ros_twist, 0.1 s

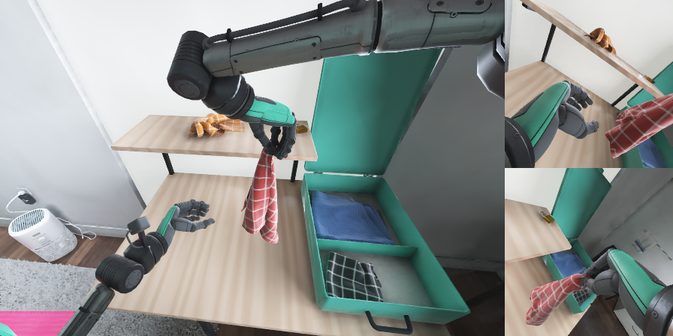R 446 3 450, 9 -16 -98, 53 -83 18, 0, tips 16 44 124, 23 52 126, 4 48 125, -13 47 122, -27 49 109. L 415 171 244, 51 -78 -36, -84 -54 1, 35, tips 15 -22 124, 21 -71 125, 4 -72 125, -13 -72 122, -28 -74 109. Base. Head 6 37. Camera 98 9 676, 77 8 -63, 11 -99 0

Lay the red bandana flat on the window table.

right_twist: {linear: {x: 0.000, y: 0.000, z: 0.000}, angular: {x: 0.00, y: 0.00, z: 0.00}}
right_gripper: {position: 0.000}
right_thumb: {thumb_x: 0.000, thumb_y: 0.000, thumb_z: 0.000}
right_index: {index_x: 0.000, index_y: 0.000, index_z: 0.000}
right_middle: {middle_x: 0.000, middle_y: 0.000, middle_z: 0.000}
right_ring: {ring_x: 0.000, ring_y: 0.000, ring_z: 0.000}
right_little: {little_x: 0.000, little_y: 0.000, little_z: 0.000}
left_twist: {linear: {x: 0.015, y: -0.013, z: -0.007}, angular: {x: 0.03, y: -0.31, z: 0.00}}
left_gripper: {position: 0.035}
left_thumb: {thumb_x: 0.000, thumb_y: 0.000, thumb_z: 0.000}
left_index: {index_x: 0.000, index_y: 0.000, index_z: 0.000}
left_middle: {middle_x: 0.000, middle_y: 0.000, middle_z: 0.000}
left_ring: {ring_x: 0.000, ring_y: 0.000, ring_z: 0.000}
left_little: {little_x: 0.000, little_y: 0.000, little_z: 0.000}
cmd_vel: {linear: {x: 0.000, y: 0.000}, angular: {z: 0.00}}
head: {pan: 0.00, tilt: 0.00}
